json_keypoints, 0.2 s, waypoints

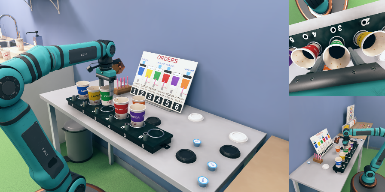R 319 229 143, 0 0 -100, -40 92 0, 69. Base. Camera 60 -871 572, 37 85 -37, 92 -39 2
{"arm": {"points": [319.0, 228.9, 263.5, 336.5, 187.6, 143.5, 300.9, 269.7, 143.4]}, "base": [0.0, 0.0, 0.000]}

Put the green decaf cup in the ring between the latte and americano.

{"arm": {"points": [318.9, 229.4, 251.6, 335.8, 190.1, 131.6, 301.7, 268.4, 131.5]}, "base": [-0.1, 0.1, 0.000]}
